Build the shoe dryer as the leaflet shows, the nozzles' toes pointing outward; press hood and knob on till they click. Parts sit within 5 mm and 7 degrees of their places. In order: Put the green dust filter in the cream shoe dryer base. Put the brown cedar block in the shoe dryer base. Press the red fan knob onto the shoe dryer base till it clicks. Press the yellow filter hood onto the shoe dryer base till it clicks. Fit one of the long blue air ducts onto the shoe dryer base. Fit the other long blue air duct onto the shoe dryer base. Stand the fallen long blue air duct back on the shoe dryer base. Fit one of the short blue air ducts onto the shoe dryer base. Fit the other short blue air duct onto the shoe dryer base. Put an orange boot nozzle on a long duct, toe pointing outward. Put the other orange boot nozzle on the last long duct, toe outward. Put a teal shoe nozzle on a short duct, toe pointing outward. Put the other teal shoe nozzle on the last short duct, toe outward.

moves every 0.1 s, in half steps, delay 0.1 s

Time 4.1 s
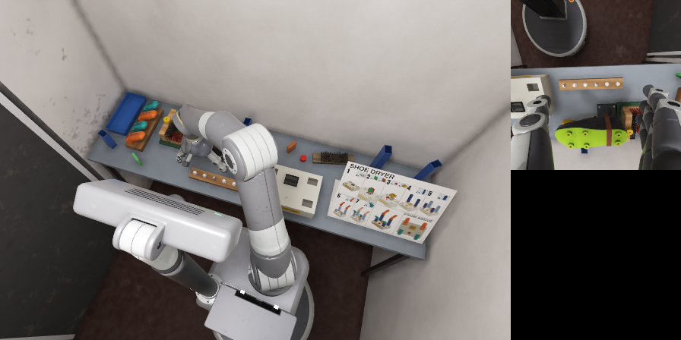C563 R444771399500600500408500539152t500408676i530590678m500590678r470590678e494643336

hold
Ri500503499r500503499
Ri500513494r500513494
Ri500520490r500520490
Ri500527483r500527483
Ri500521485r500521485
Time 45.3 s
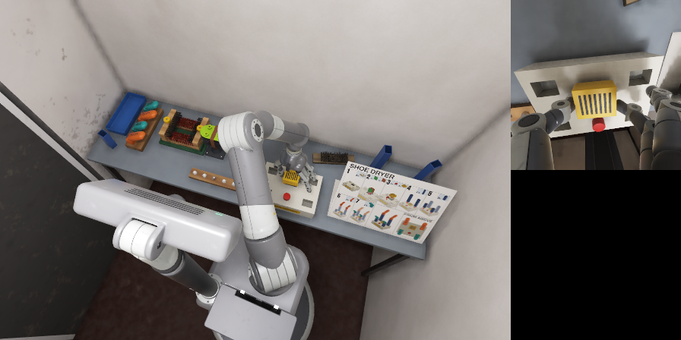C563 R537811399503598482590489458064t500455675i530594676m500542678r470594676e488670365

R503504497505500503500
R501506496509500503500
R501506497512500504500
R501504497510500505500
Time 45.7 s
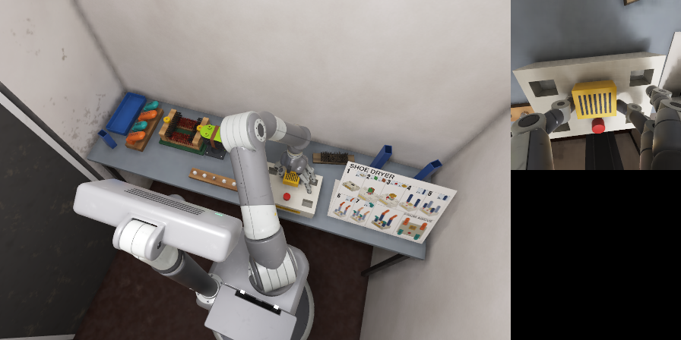C563 R537813399502599486590492458064t500455675i530594676m500542678r470594676e490668364

hold
hold
hold
R500506500
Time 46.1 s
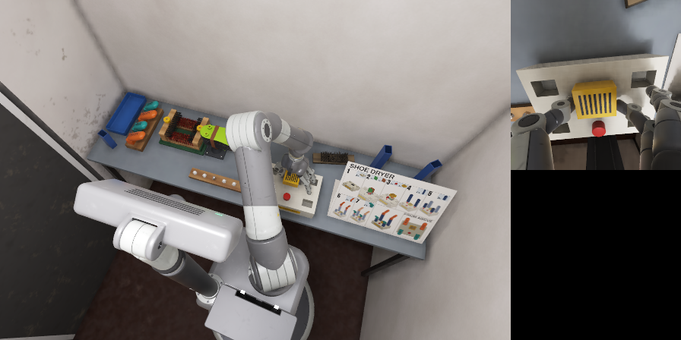C563 R537813399499599490591496458064t500455675i530594676m500542678r470594676e493666364

R500514500
R500516500
R500522500
R500524500
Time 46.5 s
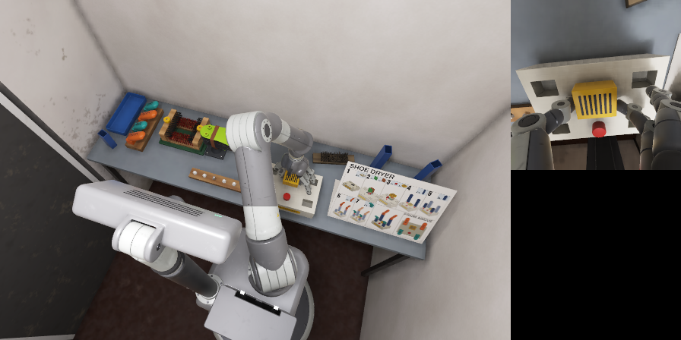C563 R537814398499600490591497458064t500456675i530594676m500543677r470594676e494667364

R500524500
hold
Rt500529493m500455486
R502516499m500454485
R502508499
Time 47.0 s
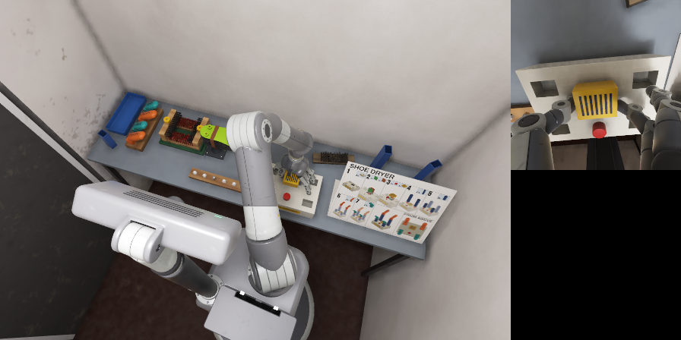C563 R537814398499600491591497458063t500456675i530594676m500543677r470594676e494667364

R502500499
R500494500
R500494500
R500492500
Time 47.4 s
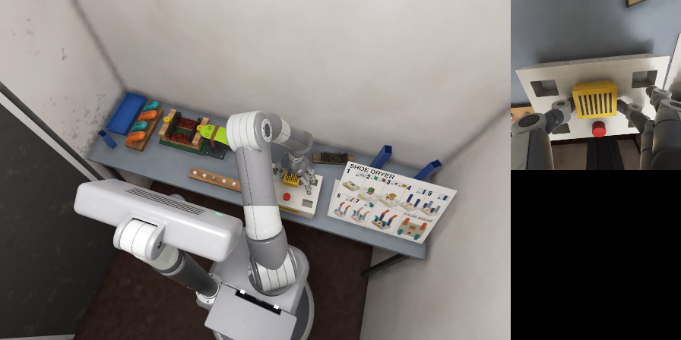C563 R537814398499599490591496458064t500456675i530594676m500543678r470594676e493667364

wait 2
R501496502t500516497m500476495
Rt500501500m500499500
R500498500t500499500m500501500
Rt500497500m500502500
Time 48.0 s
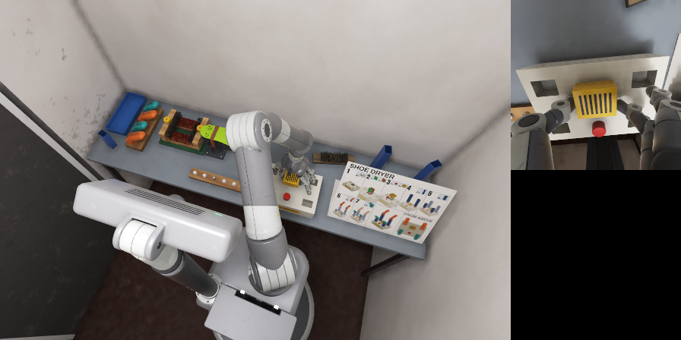C563 R537813398499599490591496458067t500454676i530594676m500545678r470594676e493667364

Rt500497500m500503500
Rt500493500i500509496m500506500r500509496
Rt500493500i500517491r500519490
R500496500t500493501i500526483m500492499r500526484
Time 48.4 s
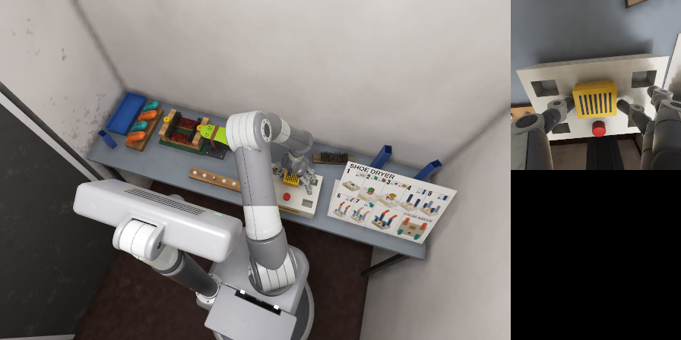C563 R537813399500600490591496458076t500450675i530599674m500549678r470599674e493666364

R500484500t500485500i500522484m500501500r500522485
R500474500t500496500
R501474497t500497500i500505496m500493500r500504496
R502478499t500513500i500496503m500479497r500497502
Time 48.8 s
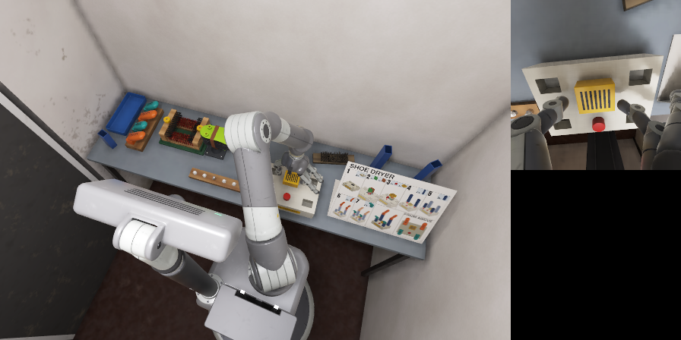C563 R537809399500600490591496458086t500440676i530624658m500549678r470624658e493664362

R500490500t500502500i500501499m500503500r500501499
Rt500504500
R500500500t500501500
Ri500501499
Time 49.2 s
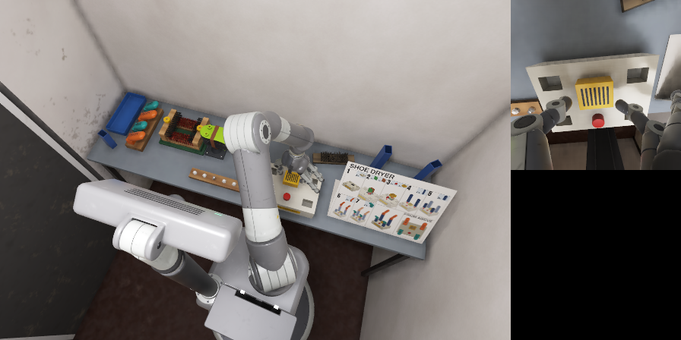C563 R537807398500599490591496458079t500445676i530624657m500548678r470625657e492663360

hold
hold
Rt500496501i500497503m500505501r500497503
Rt500485503i500487510m500516503r500487510
Rt500472502i500476517m500527502r500476516
